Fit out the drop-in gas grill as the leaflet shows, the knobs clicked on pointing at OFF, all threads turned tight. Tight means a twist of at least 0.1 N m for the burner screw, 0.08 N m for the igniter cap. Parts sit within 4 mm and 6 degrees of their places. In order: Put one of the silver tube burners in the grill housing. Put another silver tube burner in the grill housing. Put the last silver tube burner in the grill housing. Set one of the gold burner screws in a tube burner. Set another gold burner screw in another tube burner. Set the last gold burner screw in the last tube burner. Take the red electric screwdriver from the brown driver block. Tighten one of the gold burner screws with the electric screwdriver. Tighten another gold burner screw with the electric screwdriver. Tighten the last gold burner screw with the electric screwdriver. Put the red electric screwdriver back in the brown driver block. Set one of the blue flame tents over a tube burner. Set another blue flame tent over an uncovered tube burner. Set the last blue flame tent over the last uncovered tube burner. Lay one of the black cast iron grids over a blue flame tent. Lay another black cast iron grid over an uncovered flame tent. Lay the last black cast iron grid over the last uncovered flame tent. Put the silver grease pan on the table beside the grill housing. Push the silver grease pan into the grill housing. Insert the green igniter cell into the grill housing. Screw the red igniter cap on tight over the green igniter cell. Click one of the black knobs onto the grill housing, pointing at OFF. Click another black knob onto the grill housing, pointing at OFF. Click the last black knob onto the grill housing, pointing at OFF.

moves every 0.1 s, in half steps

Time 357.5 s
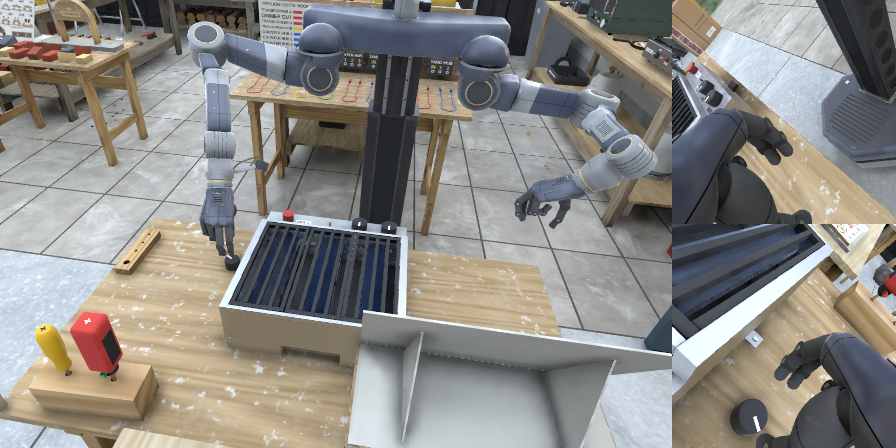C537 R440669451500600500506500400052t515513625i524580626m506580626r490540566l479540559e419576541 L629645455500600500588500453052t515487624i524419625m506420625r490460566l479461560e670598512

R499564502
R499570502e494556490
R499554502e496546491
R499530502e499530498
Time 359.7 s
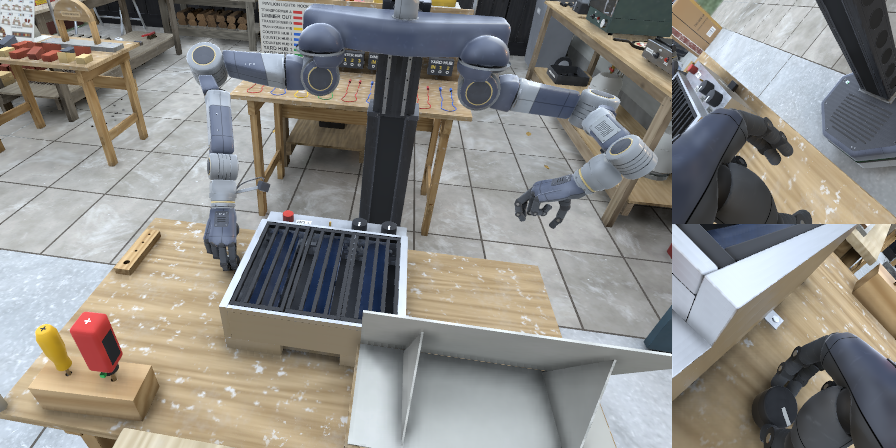C537 R441683451500600500506500400032t515523624i524569625m506569625r490540564l479540557e417588539 L628645455500600500588500453052t515487624i524419625m506420625r490460566l479461560e670598512

Rt504537486i497480494m499481493r500500497l501501498
Rl500500498
Rr500500497l500500498
hold
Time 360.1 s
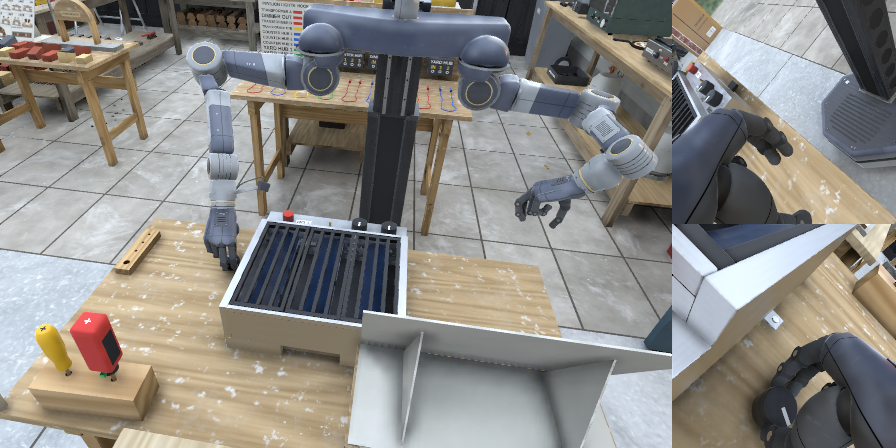C537 R441683451500600500506500400031t515523624i524569625m505569625r490540561l479540555e417588539 L629645455500600500588500453052t515487624i524419625m506420625r490460566l479461560e670598512

Rt504537485i497480493r500501497l500501498
R499488502500498500500
R498460501500492500500e502460501
R500436500500482500500r500501498l500501498e502462515
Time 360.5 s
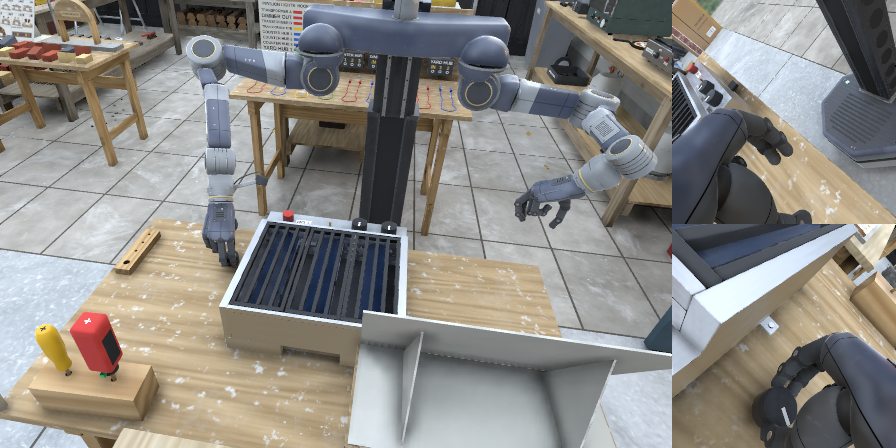C537 R440677451500600500511500401031t515523624i524569625m505569625r490541558l479541553e418584539 L628645455500600500588500453052t515487624i524419625m506420625r490460566l479461560e670598512

R501432502500472500500e501498535
R501438502500466500500e500526539
R499442502500464500500r499501499
R499442502500462500500
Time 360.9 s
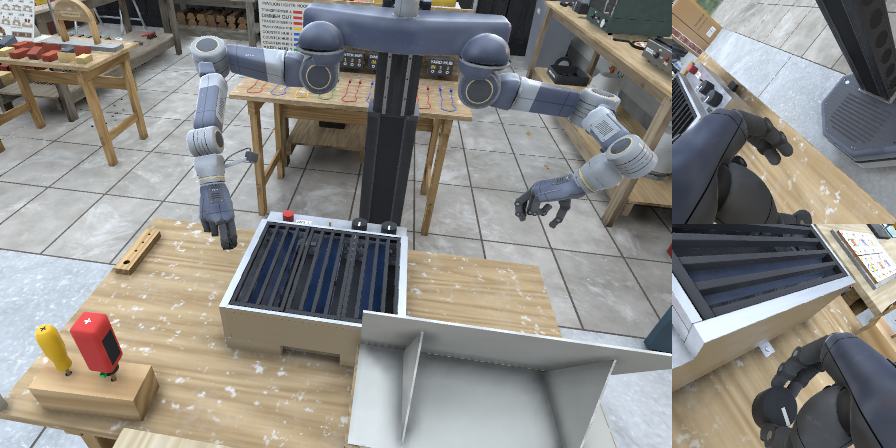C537 R440663451500600500535500406031t515523624i524569625m505569625r490542556l478542551e418586546 L628645455500600500588500453052t515487624i524419625m506420625r490460566l479461560e670598512

R502442501498462499500
R504442501500464500500
R505446503500464500500e499498487 Le501502498
R509452504500464500500e499492481
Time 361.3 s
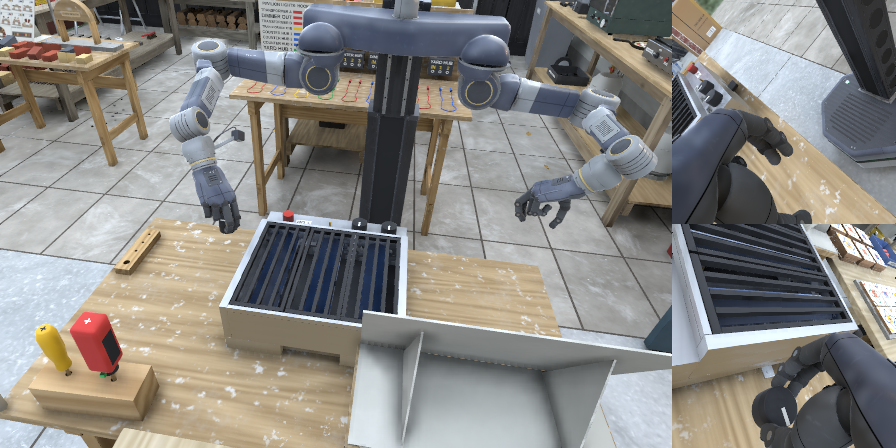C537 R441651451500600500560500420031t515523624i524569625m505569625r490542556l478542551e418588547 L628645455500600500588500453052t515487624i524419625m506420625r490460566l479461560e670598512

R517458505501464498500
R521462506500464500500
R527470507500464500500
R533474509500464500500
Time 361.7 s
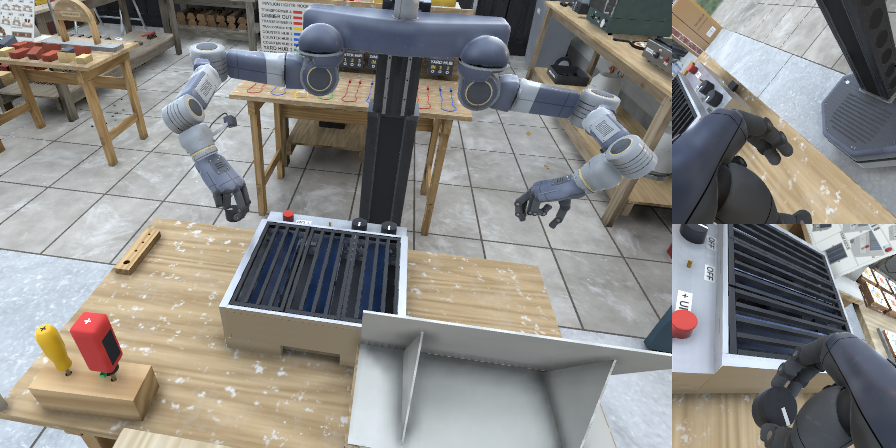C537 R447644452500600500580500440031t515523624i524569625m505569625r490542556l478542551e418588543 L628645455500600500588500453052t515487624i524419625m506420625r490460566l479461560e670598512

R539480510502464501500e499492471
R543486511502466501500e500494469
R548492513501466498500e501498473
R552496514501464498500
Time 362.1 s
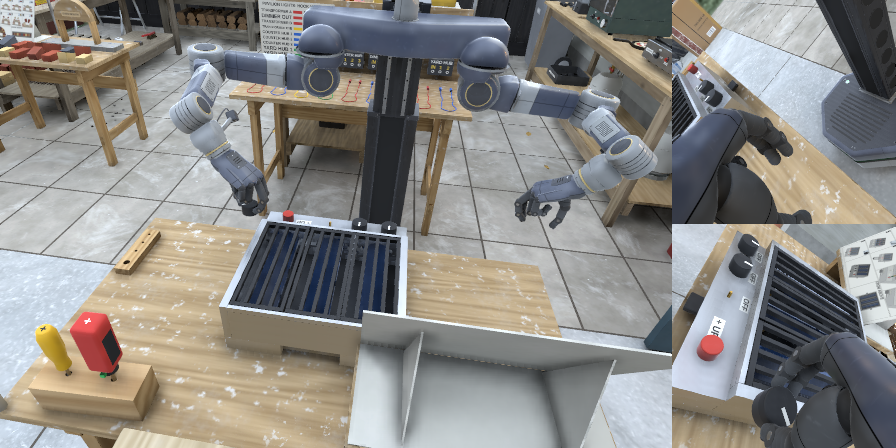C537 R457641455500600500593500464031t515523624i524569625m505569625r490542556l478542551e418587537 L628646455500600500588500453052t515487624i524419625m506420625r490460566l479461560e670599512

R556498515500464500500
R559498513500464500500
R558500515500464500500e502502461
R556500515500464500500t503537486r500501500e504502462
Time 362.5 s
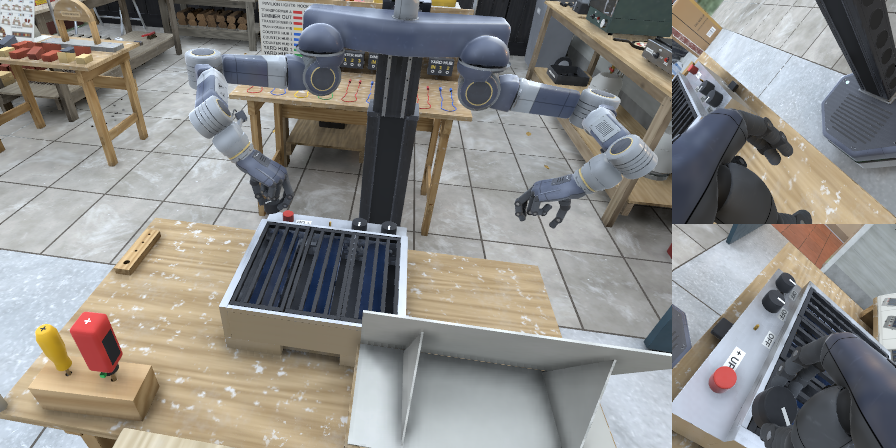C537 R468641457500600500599500488031t515523624i524569625m505569625r490542556l478542551e418588529 L628645455500600500588500453052t515487624i524419625m506420625r490460566l479461560e670598512

R556502515500466500500e507502458
R558502515501466498500e510504453
R559500513501464498500e510500453
R557500513500464500500
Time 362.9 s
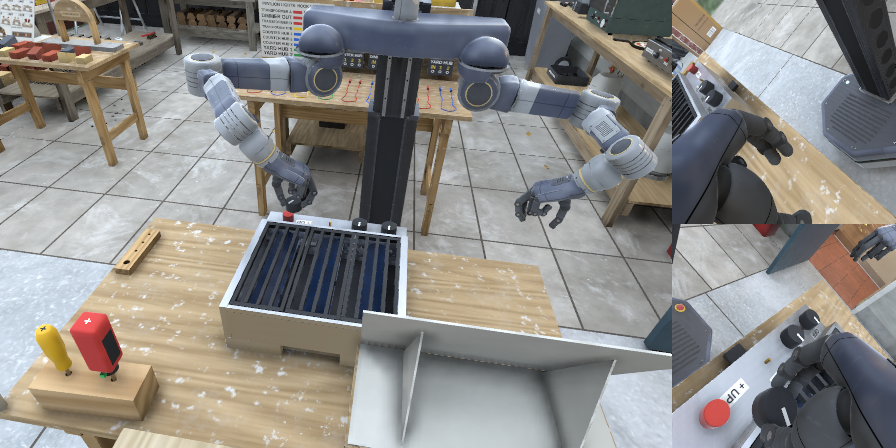C537 R482641460500600500598500519031t515523624i524569625m505569625r490543556l478542551e420588520 L629645455500600500588500453052t515487624i524419625m506420625r490460566l479461560e670598512

R556500515500464500500
R556500515500464500500
R556500515500464500500e520500447
R552504514500464500500e525502445
